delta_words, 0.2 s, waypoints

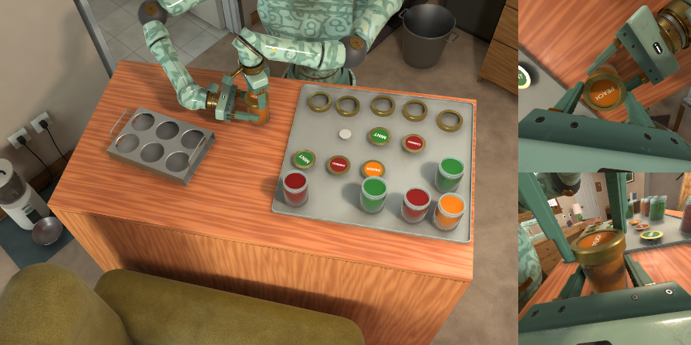R -114 1245 1052, 98 14 -17, -17 -1 -99, 68. L -113 1192 1051, 0 100 0, -41 0 91, 74. Base. Camera 1297, -7 84 55, 100 9 0

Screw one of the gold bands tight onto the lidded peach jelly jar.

R right 1 down 1 away 2 ccw 1 close 11 L right 2 down 2 cw 27 tipleft 1 close 9 B500500500
